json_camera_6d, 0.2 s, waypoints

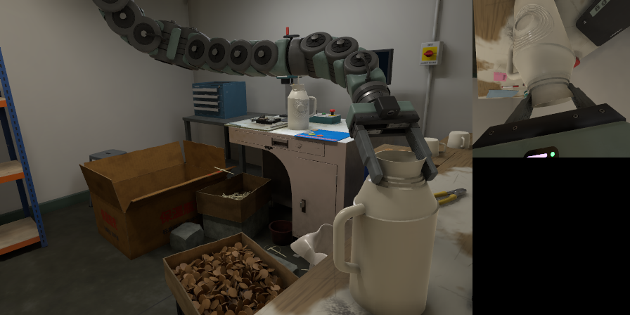R 272 24 525, 3 79 -61, 100 -5 -1, 76. Base. Camera 1154, -5 -96 -27
{"arm": {"position": [0.272, 0.024, 0.525], "rotation": [0.038, 0.608, 0.793, 0.999, -0.045, -0.013], "gripper": 0.076}, "base": [0.000, 0.000, 0.000]}

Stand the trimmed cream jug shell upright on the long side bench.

{"arm": {"position": [0.271, 0.026, 0.525], "rotation": [0.042, 0.606, 0.794, 0.999, -0.050, -0.015], "gripper": 0.067}, "base": [0.000, 0.000, 0.000]}
